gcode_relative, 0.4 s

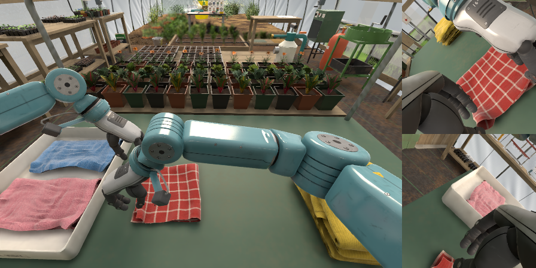R 411 165 61, -1 -1 -100, 0 100 -1, 17, tips 15 31 124, 21 63 126, 4 63 125. L 534 196 92, 0 7 -100, 0 100 7, 24, tips 15 -27 124, 21 -66 125, 4 -67 125. Base. Head 0 40. Camera 206 0 451, 77 0 -64, 0 -100 0

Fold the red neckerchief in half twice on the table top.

T1 G91 G1 X-8.0 Y19.1 Z-22.5 A0.4 B-0.4 C0.0 S17.1
T2 G91 G1 X0.0 Y0.0 Z0.0 A0.0 B0.0 C0.0 S24.2
